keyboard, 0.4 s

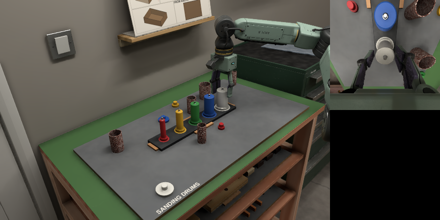R 190 482 1006, 0 100 0, -65 0 76, 55. Base. Camera 579, -4 48 88, 100 7 0

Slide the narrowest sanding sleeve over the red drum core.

> d10 r45 w23 x18
